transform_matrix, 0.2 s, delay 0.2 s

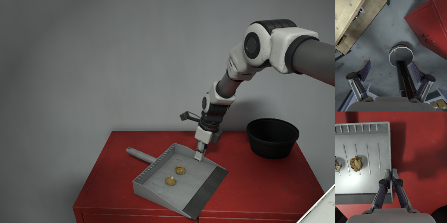R 690 -416 29, 24 8 -97, 30 -95 0, 3. L 564 247 332, 0 0 -100, 0 -100 0, 96. Camera 91 180 627, 71 -55 -45, -64 -77 -6
right matrix: 0.921 0.303 0.245 0.690 0.292 -0.953 0.080 -0.416 0.257 -0.002 -0.966 0.029; gripper: 0.003
left matrix: 1.000 0.000 -0.002 0.564 0.000 -1.000 0.001 0.247 -0.002 -0.001 -1.000 0.332; gripper: 0.096

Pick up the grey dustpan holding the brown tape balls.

right matrix: 0.804 0.554 0.215 0.680 0.535 -0.832 0.146 -0.426 0.260 -0.002 -0.966 0.030; gripper: 0.000
left matrix: 1.000 0.000 -0.001 0.564 0.000 -1.000 0.001 0.248 -0.001 -0.001 -1.000 0.332
